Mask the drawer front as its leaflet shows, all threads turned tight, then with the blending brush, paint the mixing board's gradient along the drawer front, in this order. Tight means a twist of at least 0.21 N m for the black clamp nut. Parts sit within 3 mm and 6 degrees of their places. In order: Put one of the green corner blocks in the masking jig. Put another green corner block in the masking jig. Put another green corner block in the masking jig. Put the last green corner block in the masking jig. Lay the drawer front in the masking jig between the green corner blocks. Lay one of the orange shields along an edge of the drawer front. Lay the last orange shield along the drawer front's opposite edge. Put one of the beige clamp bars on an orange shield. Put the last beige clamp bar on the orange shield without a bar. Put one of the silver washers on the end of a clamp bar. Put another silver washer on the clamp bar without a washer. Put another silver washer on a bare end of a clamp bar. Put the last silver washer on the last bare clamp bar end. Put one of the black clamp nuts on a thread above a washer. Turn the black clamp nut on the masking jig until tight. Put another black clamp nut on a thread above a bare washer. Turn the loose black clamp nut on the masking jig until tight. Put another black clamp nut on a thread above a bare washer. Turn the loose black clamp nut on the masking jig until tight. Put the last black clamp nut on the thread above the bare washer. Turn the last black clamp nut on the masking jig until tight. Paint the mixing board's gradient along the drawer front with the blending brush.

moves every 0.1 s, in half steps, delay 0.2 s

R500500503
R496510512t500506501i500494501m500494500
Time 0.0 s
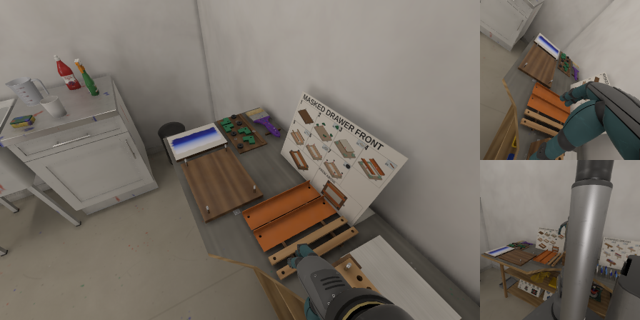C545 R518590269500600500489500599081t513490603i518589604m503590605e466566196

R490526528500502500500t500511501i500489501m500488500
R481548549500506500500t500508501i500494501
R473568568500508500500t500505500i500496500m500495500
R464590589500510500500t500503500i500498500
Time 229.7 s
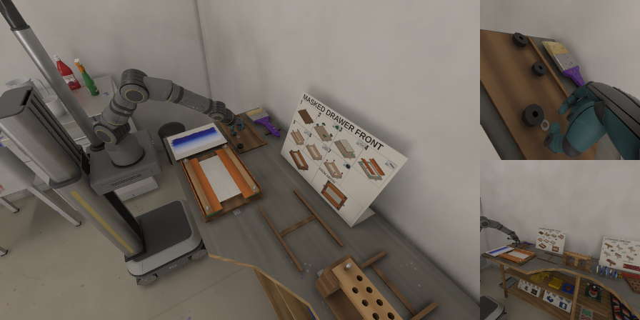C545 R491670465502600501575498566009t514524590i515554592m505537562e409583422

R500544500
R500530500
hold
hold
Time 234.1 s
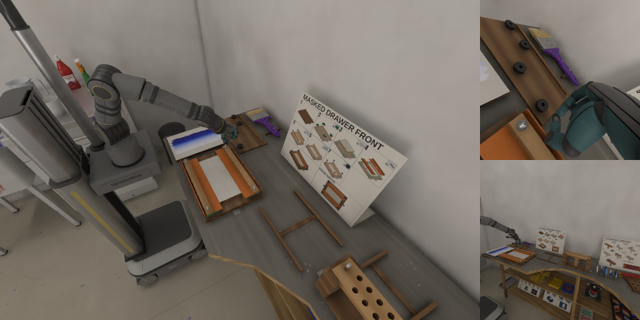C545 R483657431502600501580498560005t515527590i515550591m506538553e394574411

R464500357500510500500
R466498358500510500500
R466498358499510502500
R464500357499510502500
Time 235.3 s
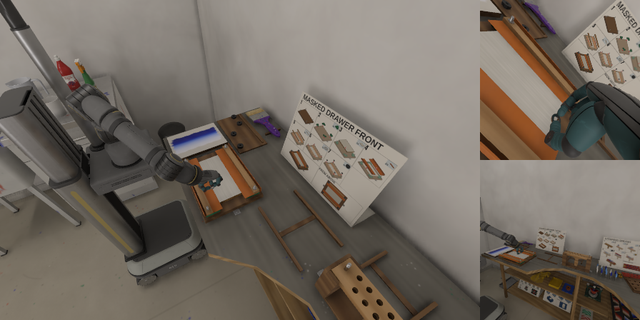C545 R468657366501600501588498547005t515527590i515550591m506538553e386581392

R492518465
R495512483
hold
Rt499504499
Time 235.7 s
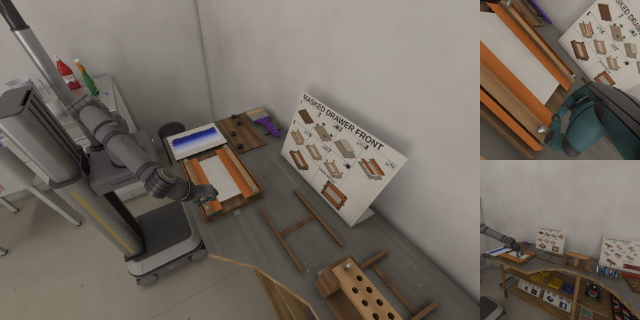C545 R465659355501600501589499545005t515527590i515550591m506538553e387585387

hold
hold
hold
hold
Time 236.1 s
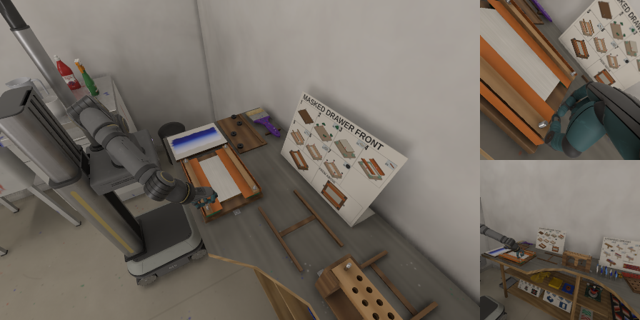C545 R465660354501600500589499545005t514527590i515550591m506538553e387586387

R502500504
hold
hold
hold
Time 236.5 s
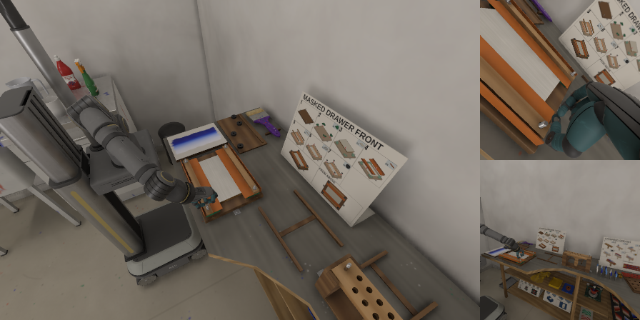C545 R465660354501600500589499545005t514527590i515550591m506538553e387586387

R502498501
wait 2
R502502501
R502508501501500498500
R499512502
R499514502
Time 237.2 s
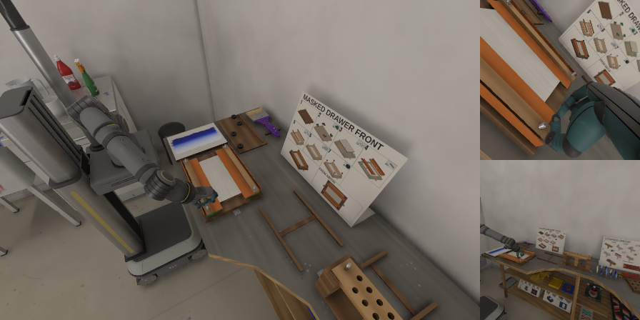C545 R465660354501600500589499545005t514527590i515550591m506538553e387586387

R499514502
R499514502
R500514503
R502514501
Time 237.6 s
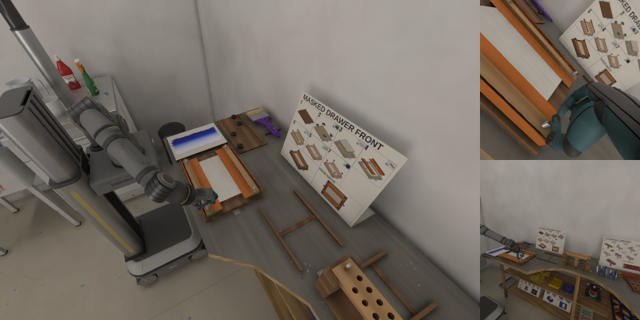C545 R465662354502600501589498545005t514527590i515550591m506538553e386586386

R502512501
R502510501t501505498
R500508500
R500508503
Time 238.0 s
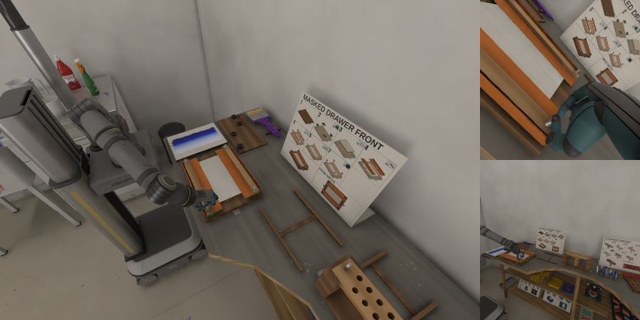C545 R465664354502600501589498545005t514527590i515550591m506538553e387587386

R500508503
R502510501
R502512501
R502510501
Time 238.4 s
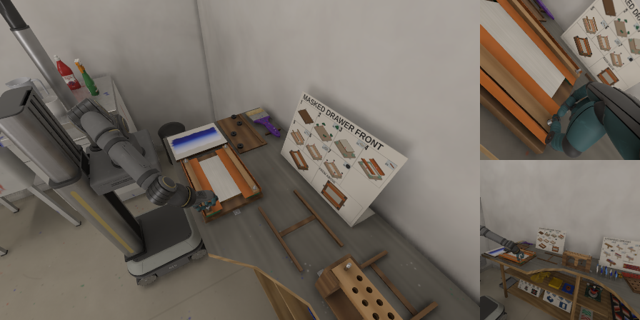C545 R464665354502600501589498545005t514527590i515550591m506538553e387587385

hold
R502504501
hold
hold
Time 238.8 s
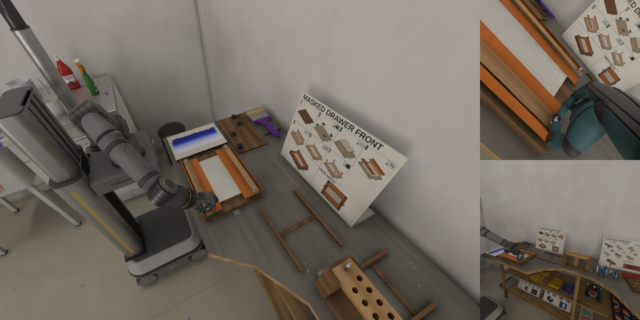C545 R464667354501600501589498545005t514527590i515550591m506538553e387588385

hold
Rt501504498i501497499
Rt500501500i500499500
Rt500499500i500501500
Rt500498500
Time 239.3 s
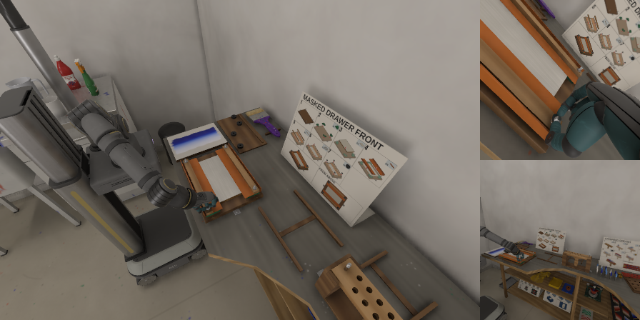C545 R464667354502600501589498545005t515527590i516550591m506538553e387588385

Ri500502500
Rt500499500i499503500m500499503
Rm500500505
Rm500500505
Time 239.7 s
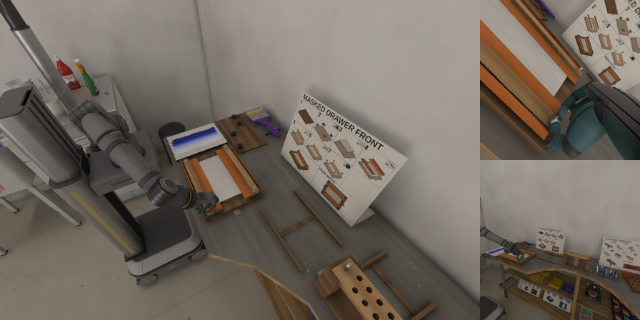C545 R465667354502600501589498545007t514525590i515551591m506538553e387588385

Rm500500505
Rm500500504
R502498501m500499504
R502488501
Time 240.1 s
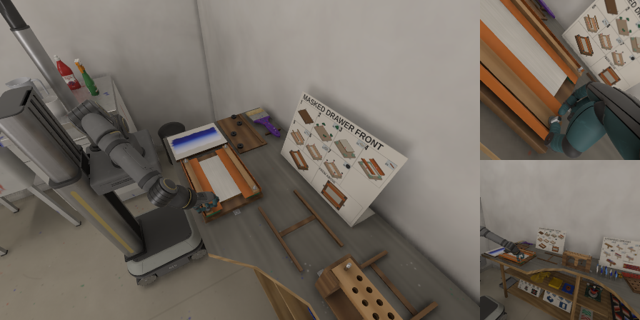C545 R465667354502600501589498545007t514525590i515553591m506537559e387588385

R502478501
R502464501
R499456502
R499458502
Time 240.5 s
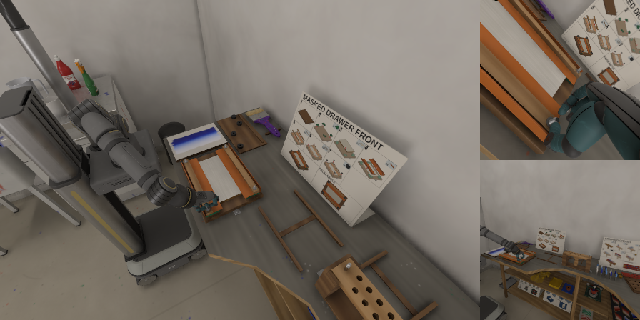C545 R465665354502600501589498545007t514525590i515553591m506536562e387588385

R500464500
R502476501
hold
hold
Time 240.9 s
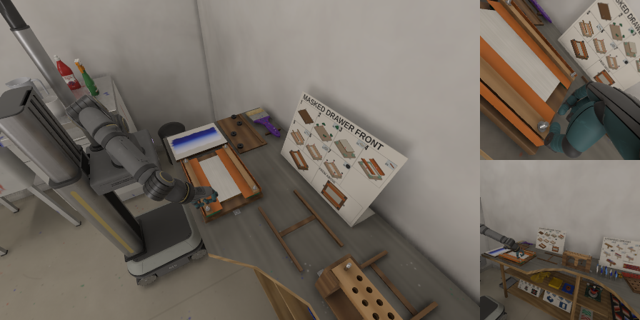C545 R464659354502600501589498545007t514525590i515553591m506536562e386585387

hold
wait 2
Rt500498504i499504505
Rt500488511i498515512
Rt501477514i498527513
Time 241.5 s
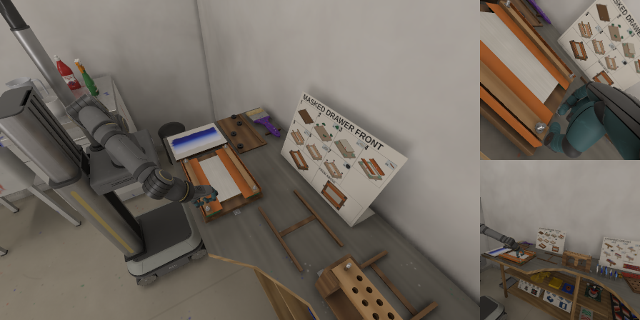C545 R465658354502600501589498545007t514525590i515553591m506536562e386585387

Rt499470509i499528507
Rt499475503i500521501
Rt498485499
hold
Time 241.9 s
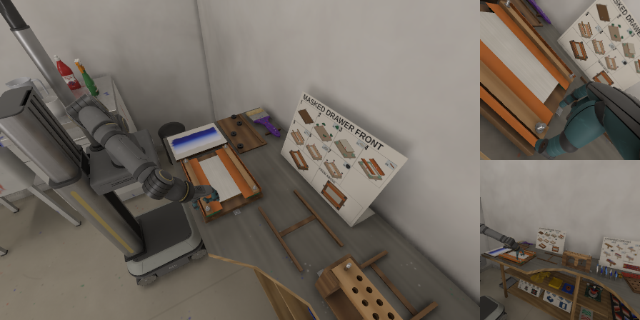C545 R465658354502600501589498545047t514500605i512582605m506536562e386585387

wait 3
R500498503t500503501i500498501
R504486511t500510501i500489501
R507476526500496500500t500511501i500484501
R513474554500492500500t500512500i500489500
R519480585500486500500t500510500i500490500
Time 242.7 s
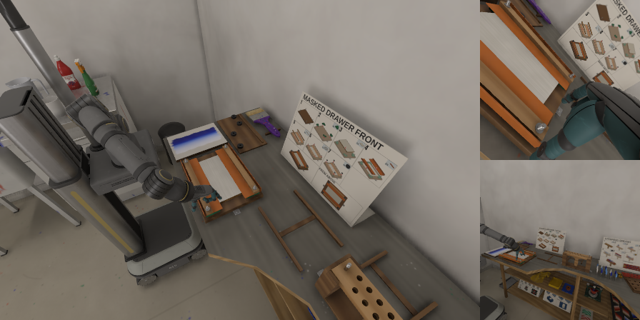C545 R465658355501600501589498545056t513493604i512586605m506536562e386585387

R526488620500480500500t500511500
R533494646500476500500t500506500i500494500
R536498664500474500500t500504500i500495500
R539498674500472500500t500503500i500496500
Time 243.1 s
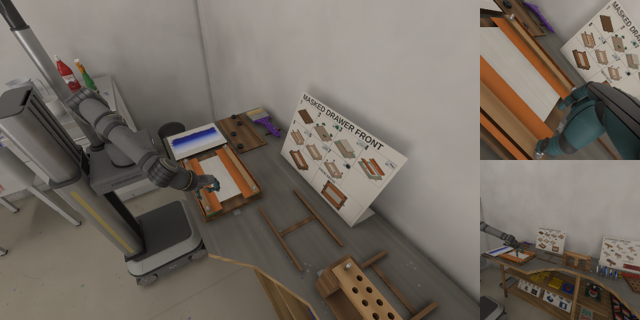C545 R467655365502600501587498550034t513507605i512571605m506536562e386581392

R539500679499470502500t500503500i500497500
R540498682499470502500t500499500i500499500
R540500682499470502500t500503500i500495500m500500499
R538500681500470500500t500502500i500499500m500501500
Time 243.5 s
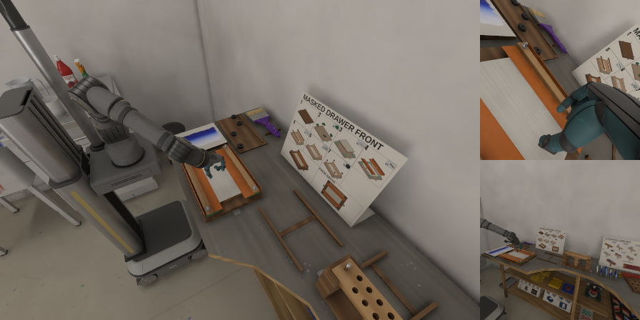C545 R472654390502600501579498562027t513512605i513566605m506536562e387577399

R538500681500470500500t500504500i500497500
R538500681500470500500t500501500i500502500
R538498684500470500500
R538498684500470500500
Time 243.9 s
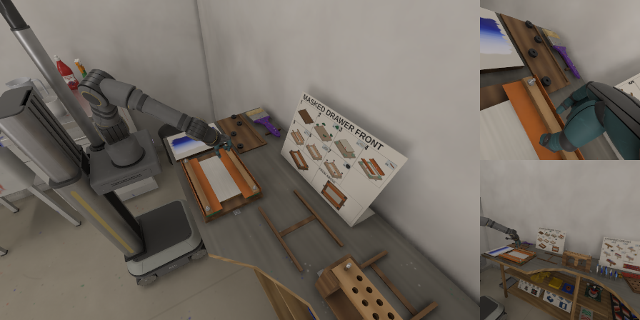C545 R478654417501600500568499573024t513514605i513563605m506537562e392575406

R540498682500470500500
R540500682500470500500
R540500682500470500500
R538500681500470500500
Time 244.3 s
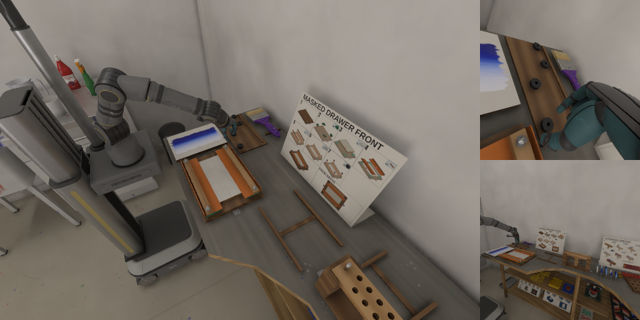C545 R483654444500600500556500583024t513514605i512565605m506537562e399577412

R536502677501472498500
R534508664501474498500
R528526634501478498500
R521546597
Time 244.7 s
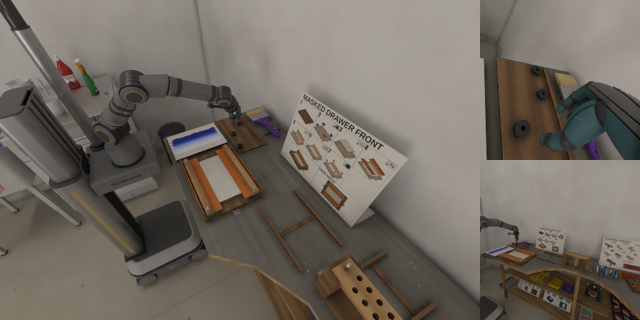C545 R489654471500600500542500591024t513514605i512565605m506537562e410584421

R513556557500490500500
R507554529
R503536513
hold
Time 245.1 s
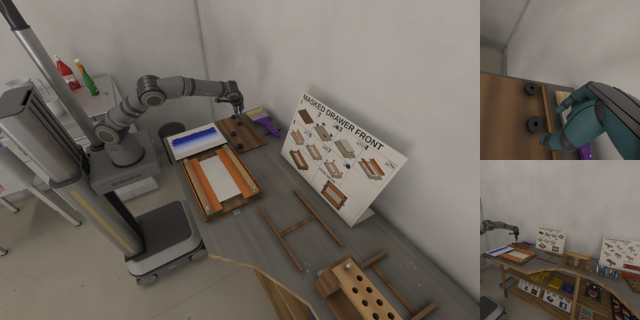C545 R493659489500600500533500594024t513514605i512565605m506537562e418593430

R500508500
hold
hold
hold
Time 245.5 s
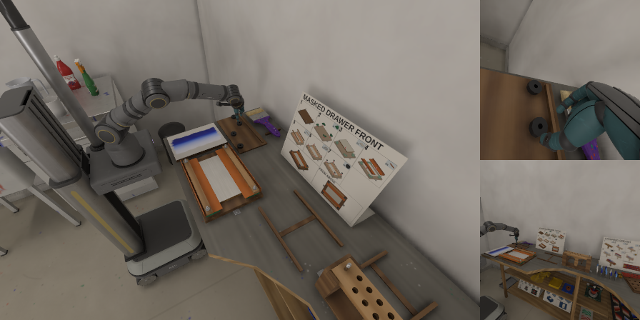C545 R493664490500600500532500595024t513514605i512565605m506537562e420595431

hold
hold
hold
R500498497
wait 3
R498512499
R498526499
R498538499
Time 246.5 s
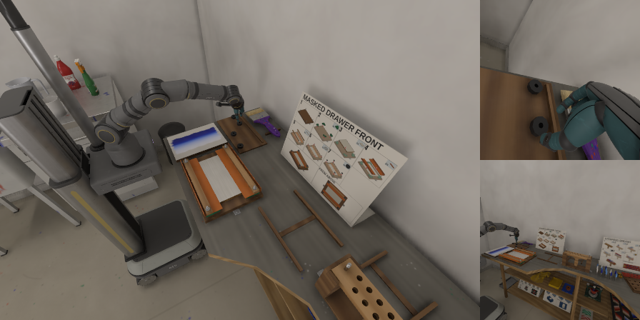C545 R493664490500600500532500595024t513514605i512565605m506537562e420595431

R501542498
R501538498
R498534499
R500522500
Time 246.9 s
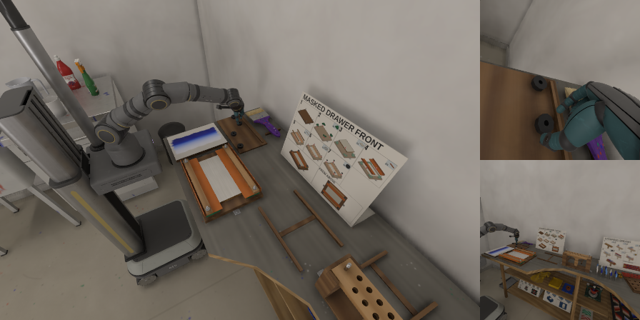C545 R493668490500600500532500595024t513514605i512565605m506537562e421597431

hold
hold
hold
hold
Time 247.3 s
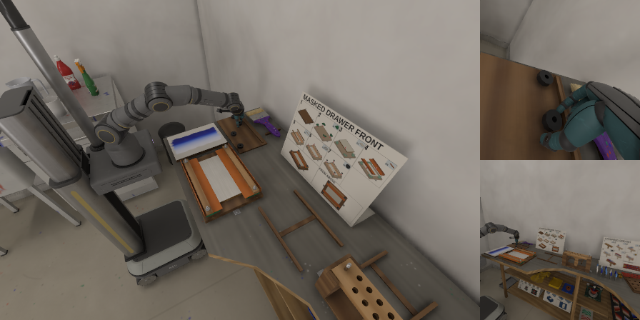C545 R493673490500600500532500595024t513514605i512565605m506537562e422599431

Rt500503500i500497500
Rt500505500i500495500
Rt500505500
Rt500505500i500495500
Rt500505500i500495500
Rt500505500i500495500
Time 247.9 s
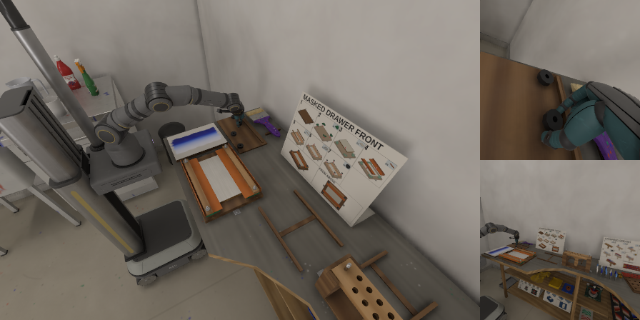C545 R493673490500600500532500595019t513518605i513561605m506537562e422599431

Rt500502500i500498500
Rt500505499i501495499m500500498
Rt500506498i501494498m500500497
Rt500508498i501492498
Rm500500497
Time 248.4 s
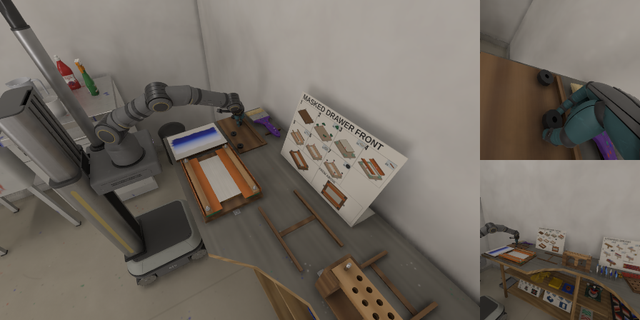C545 R493673490500600500532500595015t513520605i512558606m506537562e422599431

Rt501508499m500500497
Ri501492499
Rt501509498m500500497
hold
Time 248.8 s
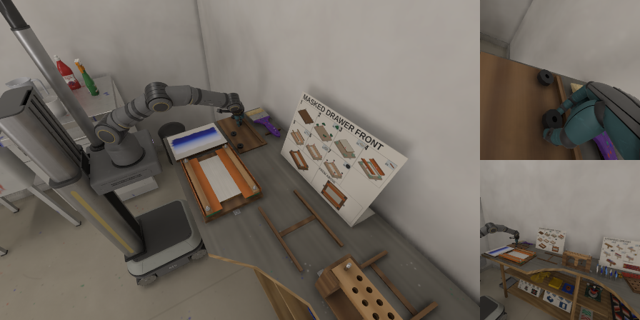C545 R493673490500600500532500595014t513521605i513557605m506537558e422599431

R498498499i501491498m500500498
R498488499m500500498
R500474500m500500498
R500464500i502490497
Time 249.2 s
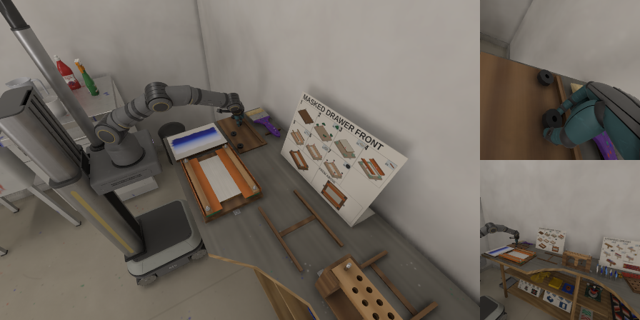C545 R493673490500600500532500595013t513522605i512558606m506537555e422599431

R500458500t501509498m500501499
R501456498
R501456498t501510498
R501456498
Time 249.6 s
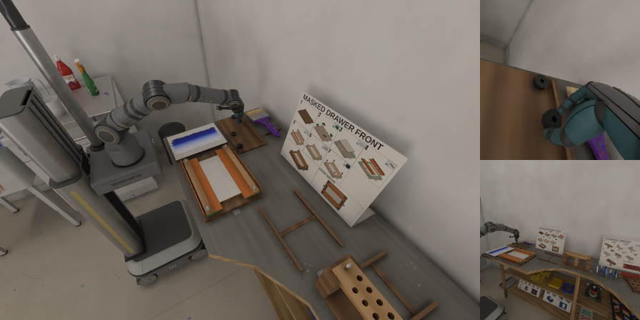C545 R493668490500600500532500595013t513521605i513557605m506538553e421597431

R500454500t501511498i501490498
R498450499
R495446493500498500500
R482446475500488500500t501511497i501489497
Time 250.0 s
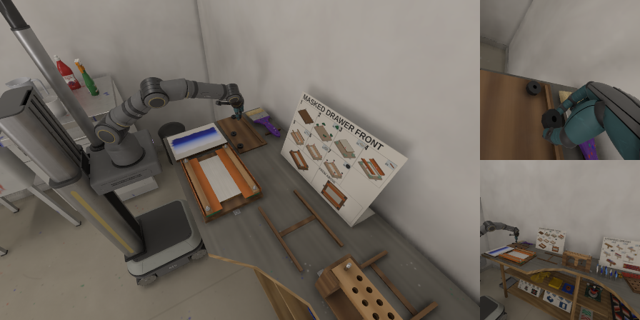C545 R493662490500600500532500595013t513522605i513557605m506538553e420594431

R464450452500476500500
R438462424500460500500
R419478397500448500500i502488497
R403490379500438500500e453464415
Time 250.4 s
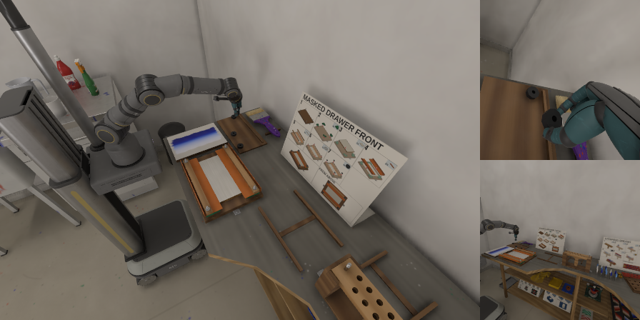C545 R490654486500600500526500597013t513522605i512557605m506538553e417591429

R394496367500432500500
R388498362499428502500
R386500361499426502500
R385500360500426503500
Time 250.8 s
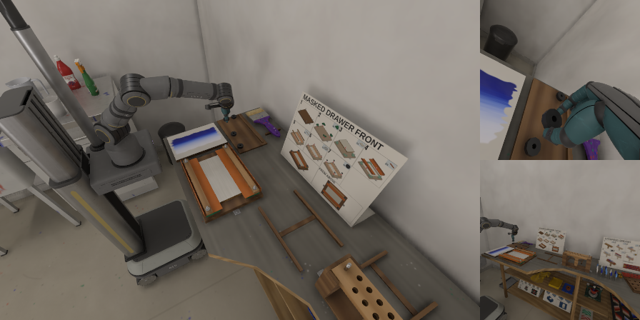C545 R476652468502600500496500600013t513522605i513557605m506538553e410585417

R385502360500426503500
R385500360499426504500
R386500361499426504500
R390500366499430504500
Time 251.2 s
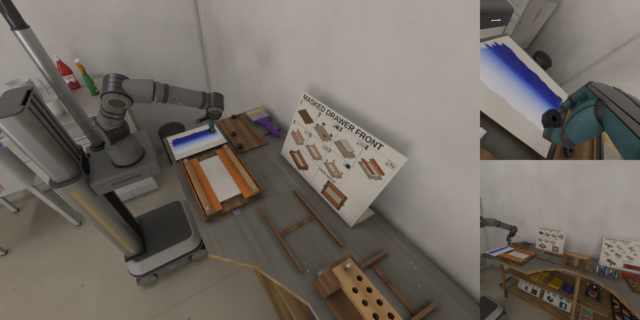C545 R460652447502600500459501591013t513522605i513557605m506538553e401580408

R395500373500434503500
R408502389499440502500
R422506406499450502500
R443514430497462503500
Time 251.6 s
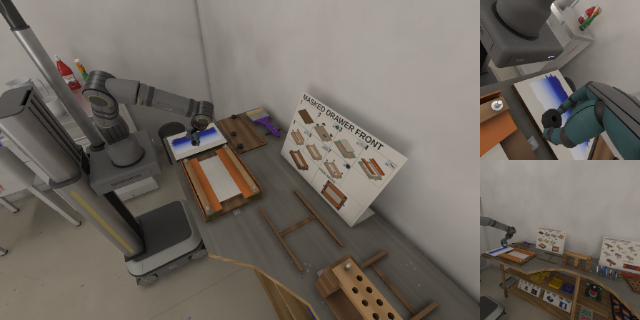C545 R444652427502600500430501571013t513522605i513557605m506538553e393576405

R461520453497474503500
R479518472
hold
hold
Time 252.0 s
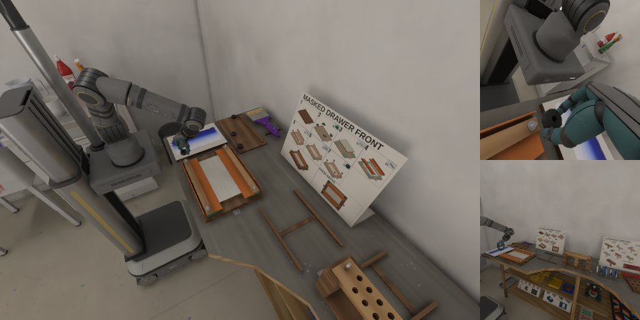C545 R435654417501600500417501556013t513522605i513557605m506538553e387574405

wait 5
R502500501
hold
hold
R502502501
R502508504
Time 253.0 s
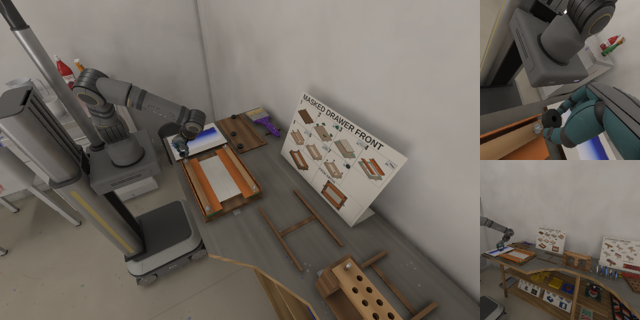C545 R434655415500600500416501554013t513522605i513557605m506538553e388574404

R502512504
R503514505
R502514504
R503516503
R502516501
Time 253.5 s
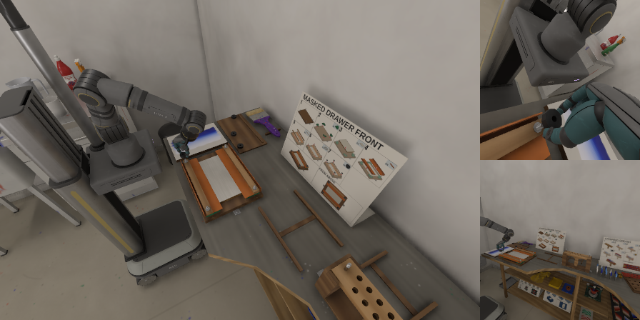C545 R434656416500600500416500554013t513522605i513557605m506538553e388575404

R502514501
R500512500
R500510500
R500508500
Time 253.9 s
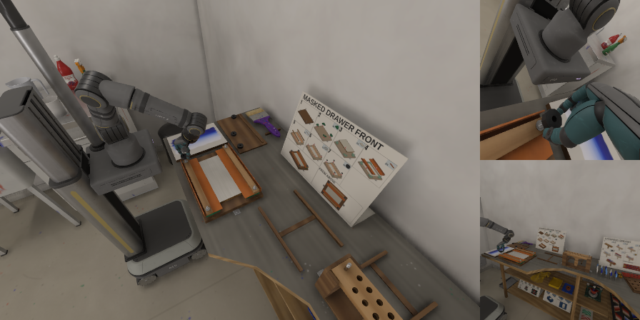C545 R434659416500600499416500554013t513522605i513557605m506538553e389575403

R502506501
R502506501
R502506501
R500508500
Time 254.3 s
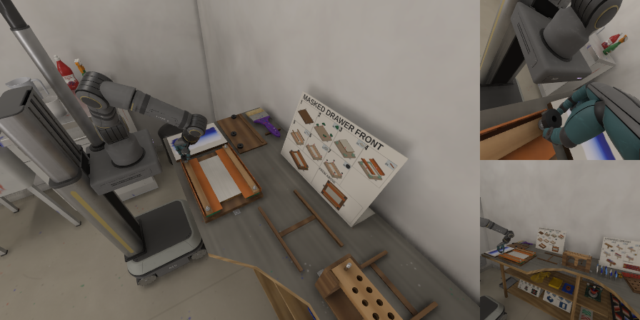C545 R434660416500600499416501554013t513522605i513557605m506538553e390576403

R500508500
R500510500
R502510501
R502508501
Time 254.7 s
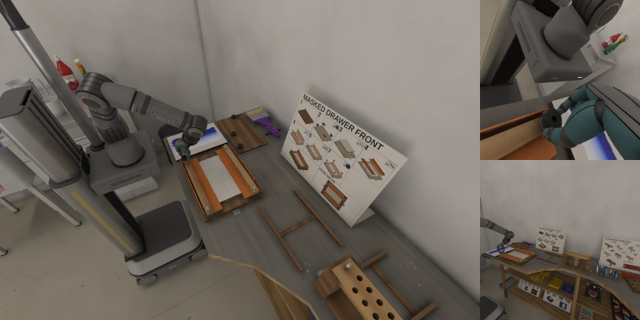C545 R434661416500600500416501554013t513522605i513557605m506538553e390576402

R500506500
R500504500
R500504500500512500500
R500500500500500500500
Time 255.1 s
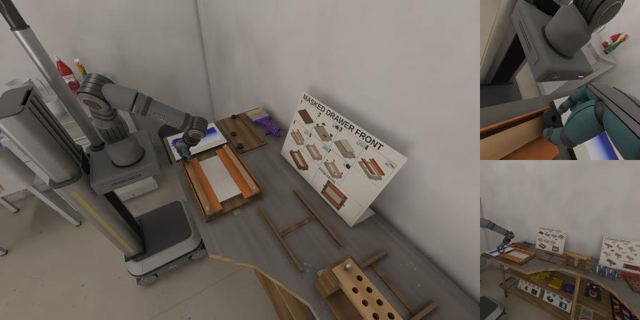C545 R434663416500600500416500554013t513521605i513556605m506538553e391577402

R500500500
hold
hold
hold
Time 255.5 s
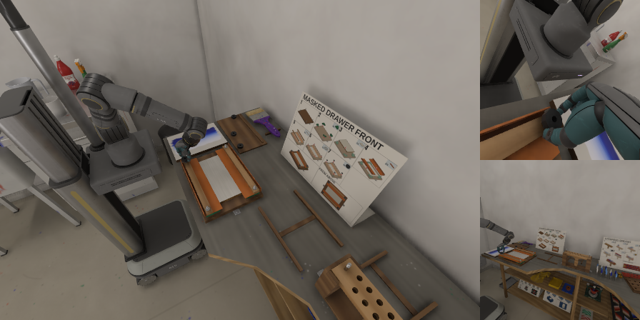C545 R434663416500600500417501556013t513521605i513556605m506538553e390577402

hold
R501504498500530500500
R501504498500556500500
R503502497502558501500
hold
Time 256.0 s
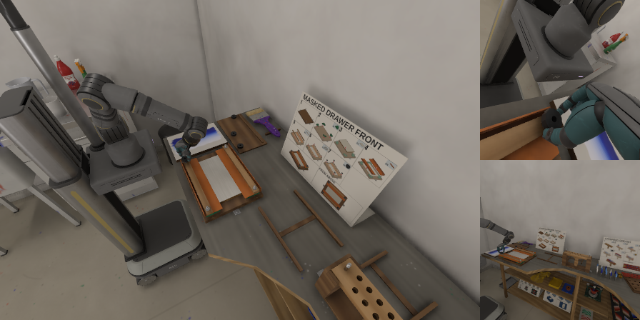C545 R434663416500600500417501556013t513521605i513556605m506538553e390577402

R503502500
R503502500500510500500
hold
R500502500
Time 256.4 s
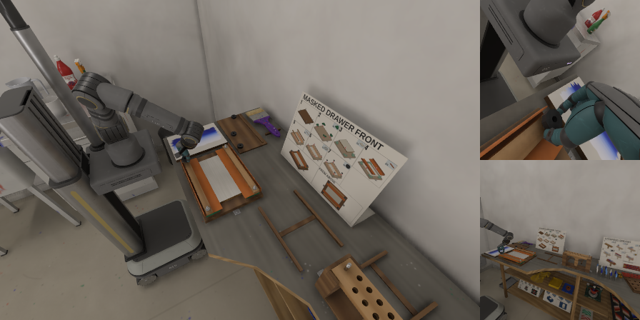C545 R435663416500600500433500574013t512521604i513556605m506538553e388576402

hold
hold
R502500501
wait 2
Rt503512497i501490497
hold
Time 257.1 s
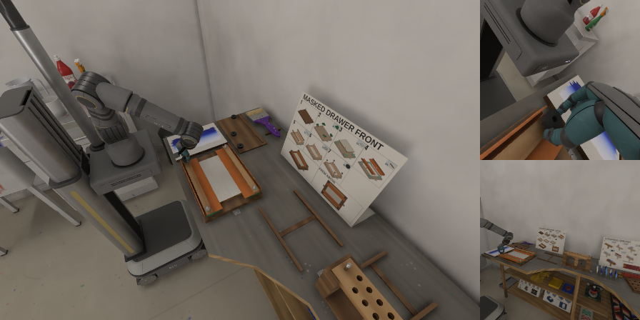C545 R435663416500600500435500576013t512521604i513556605m506538553e388575402

hold
hold
hold
hold
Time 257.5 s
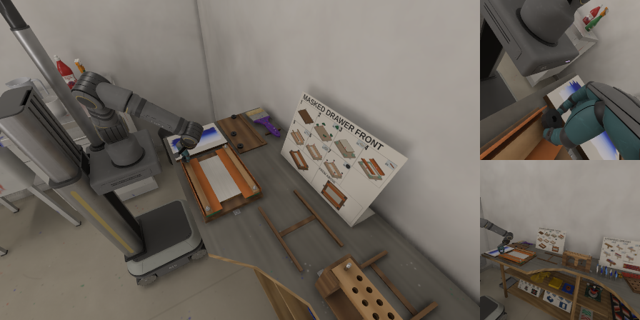C545 R435663416500600500435500576013t513521604i512556605m506538553e388575402

Rt501505499i501495499
Rt500499500i500501500
hold
Rt500499500i500502500
Rt500498500i500502500
Rt500497500i500503500
Rt500494500i500506500m500499504
Rt500495500m500498506
Rt500497500m500499506
